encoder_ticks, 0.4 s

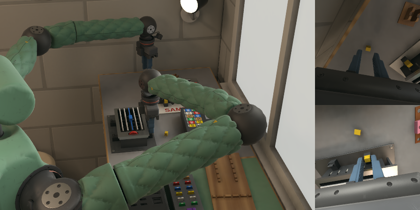R joints 106 28 -105 110 -80 78 -61, 690 9 48, 0 0 -100, -64 -77 0, 20. L joints 102 31 -110 56 106 -84 8, 1030 336 57, 0 0 -100, -24 -97 0, 28. Torso joints 460. Base. Camera -450 -1016 1127, 64 55 -54, 66 -75 1
3257,2370,851,3300,1142,2935,1349,20,3206,2401,797,2683,3255,1092,2142,28,460,0,0,2048

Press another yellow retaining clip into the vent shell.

3284,2381,875,3281,1175,2974,1332,28,3206,2401,797,2684,3255,1092,2142,28,460,0,0,2048
